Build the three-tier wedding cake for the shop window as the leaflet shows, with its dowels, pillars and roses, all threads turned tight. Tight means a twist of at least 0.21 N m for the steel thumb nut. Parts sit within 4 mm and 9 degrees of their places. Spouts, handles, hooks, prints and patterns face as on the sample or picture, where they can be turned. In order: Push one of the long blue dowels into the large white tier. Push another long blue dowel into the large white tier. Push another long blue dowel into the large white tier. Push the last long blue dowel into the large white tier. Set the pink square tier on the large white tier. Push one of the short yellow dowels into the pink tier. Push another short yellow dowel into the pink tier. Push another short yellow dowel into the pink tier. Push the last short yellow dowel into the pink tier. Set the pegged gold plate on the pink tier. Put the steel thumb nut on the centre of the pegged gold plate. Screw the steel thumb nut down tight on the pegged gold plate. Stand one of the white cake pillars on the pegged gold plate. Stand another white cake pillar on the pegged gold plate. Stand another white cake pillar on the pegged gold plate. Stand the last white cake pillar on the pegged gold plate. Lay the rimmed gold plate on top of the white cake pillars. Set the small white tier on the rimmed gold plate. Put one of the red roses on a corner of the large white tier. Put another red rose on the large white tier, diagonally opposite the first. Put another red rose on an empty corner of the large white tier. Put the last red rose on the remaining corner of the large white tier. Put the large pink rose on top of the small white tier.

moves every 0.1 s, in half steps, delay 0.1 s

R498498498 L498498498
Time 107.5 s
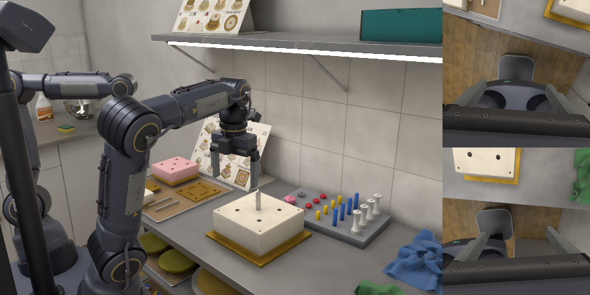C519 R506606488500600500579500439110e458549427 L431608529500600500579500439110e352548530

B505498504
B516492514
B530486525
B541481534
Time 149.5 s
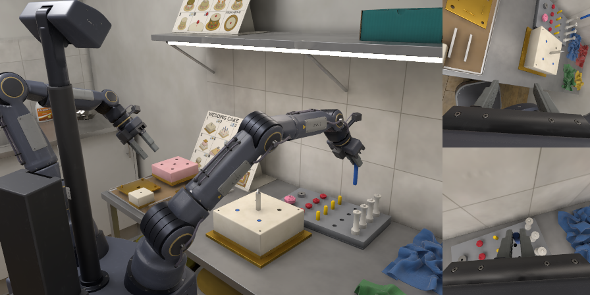C519 R614629568555577534552500415012e524576496 L436618577560579491565445448064e347550528

B506524473
B510537459
B511543453
B510540456
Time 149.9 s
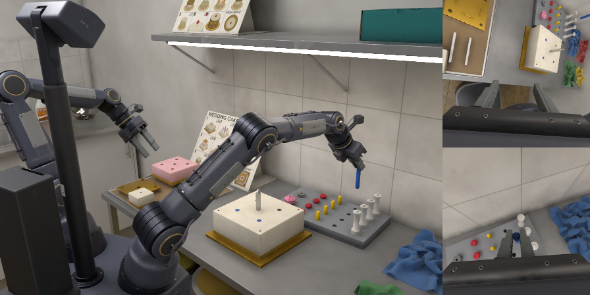C519 R612629558557577529544500410012e514576494 L436618583559579486560445442064e343550545

B507528469
B504512486
B505511486
B511522474
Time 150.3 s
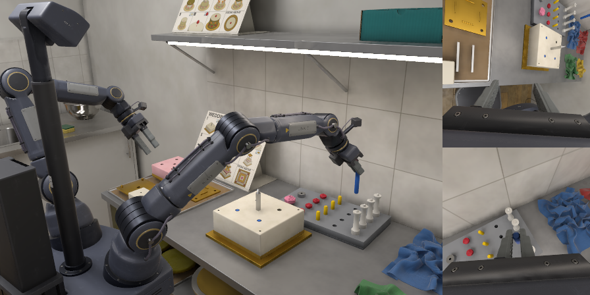C519 R610629550560577524537500407012e509576493 L436618588558579481555445438064e341550556

B518536460
B521542455
B519540457
B514529468
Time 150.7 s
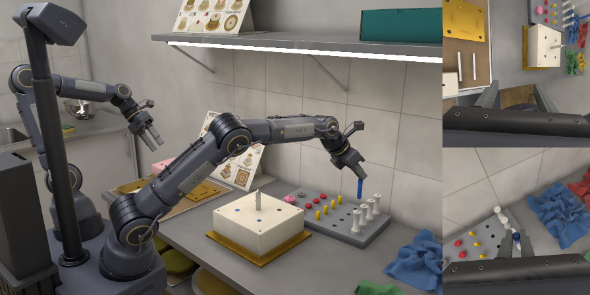C519 R607629539562577516525500403012e500576496 L440618600555579473546444431064e342550580

B507513484
hold
hold
hold
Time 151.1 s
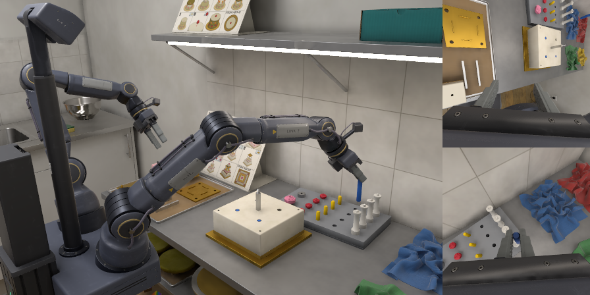C519 R607629535563577514522500402012e499576496 L442618601554579472544445429064e342550584

hold
R496498504
hold
hold
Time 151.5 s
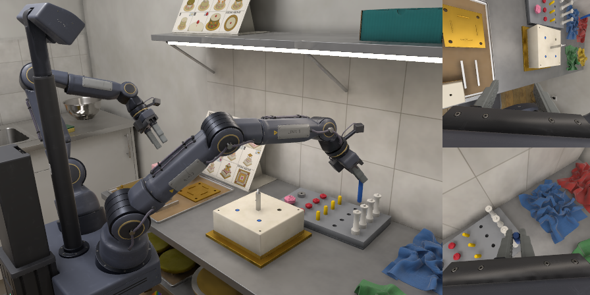C519 R607629536563577514522500402012e499576496 L442618601554579472544445429064e343550584

hold
R480498504500494500500
R461500509500486500500
R441500515500476500500
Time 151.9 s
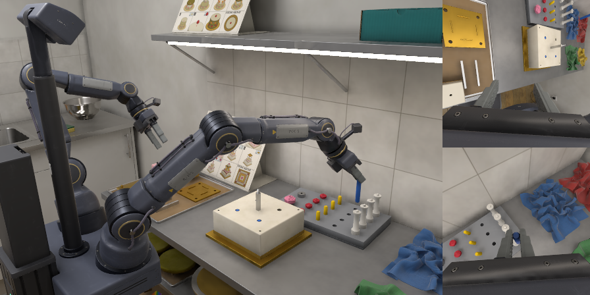C519 R603630537562577517527500404012e496573494 L442618601554579472544445429064e343550584

R427500518500470500500
R423500518500466500500
R427502518500464500500
R431504517500464500500
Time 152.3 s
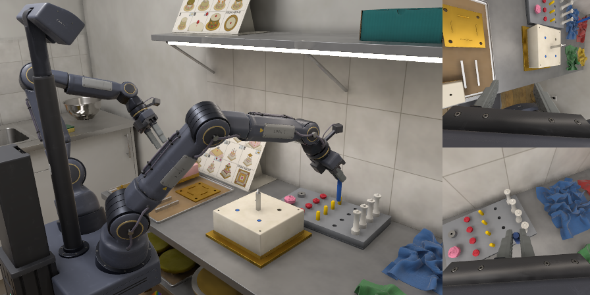C519 R586630541555576534552500415012e489566484 L442618601554579472544445429064e343550584

R431504517500464502500
R431504515500464502500
R433504515500464500500
R431504515500464500500
